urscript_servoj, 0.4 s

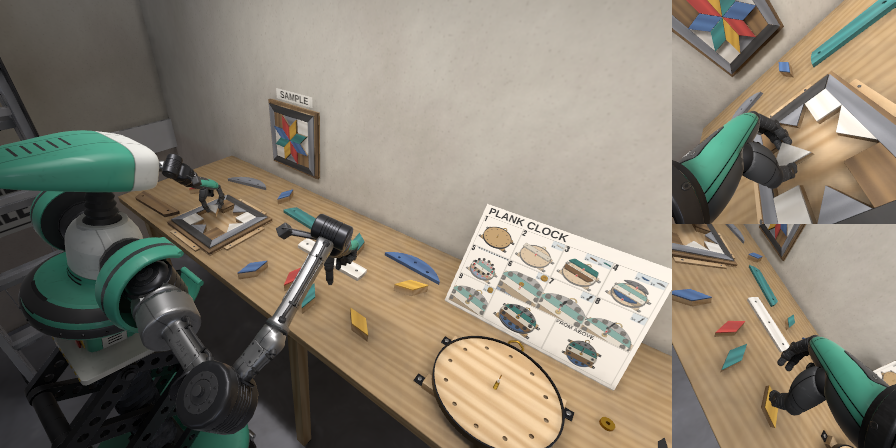R joints 116 106 -76 114 110 -82 -18, 394 -426 181, -1 0 -100, 87 49 -1, 40, tips 15 19 124, 24 74 126, 6 74 125, -10 41 66, -21 39 60. L joints 98 76 -79 134 62 -76 60, 471 220 65, -1 0 -100, -100 0 1, 27, tips 15 -25 124, 24 -67 126, 6 -68 125, -10 -42 56, -22 -41 51. Torso joints 171. Base. Camera -97 -832 764, 64 52 -57, 64 -77 2
servoj([2.0249, 1.8465, -1.3179, 1.9894, 1.9225, -1.4278, -0.3070]) # right
rq_move(149) # right
set_thumb([0.015, 0.019, 0.124]) # right
set_index([0.024, 0.074, 0.126]) # right
set_middle([0.006, 0.074, 0.125]) # right
set_ring([-0.010, 0.041, 0.066]) # right
set_little([-0.021, 0.039, 0.060]) # right
servoj([1.7040, 1.3221, -1.3786, 2.3398, 1.0827, -1.3336, 1.0558]) # left
rq_move(182) # left
set_thumb([0.015, -0.025, 0.124]) # left
set_index([0.024, -0.067, 0.126]) # left
set_middle([0.006, -0.068, 0.125]) # left
set_ring([-0.010, -0.042, 0.056]) # left
set_little([-0.022, -0.041, 0.051]) # left
set_torso([0.171])
set_base([0.000, 0.000, 0.0000])

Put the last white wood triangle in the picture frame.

servoj([2.0247, 1.8460, -1.3177, 1.9894, 1.9216, -1.4279, -0.3066]) # right
rq_move(151) # right
set_thumb([0.016, 0.019, 0.124]) # right
servoj([1.6460, 1.4438, -1.3355, 2.1880, 1.5464, -1.0112, 0.1046]) # left
rq_move(222) # left
set_thumb([0.016, -0.036, 0.122]) # left
set_index([0.023, -0.062, 0.124]) # left
set_middle([0.006, -0.062, 0.123]) # left
set_ring([-0.010, -0.044, 0.055]) # left
set_little([-0.021, -0.040, 0.052]) # left
set_base([0.000, 0.000, 0.0002])
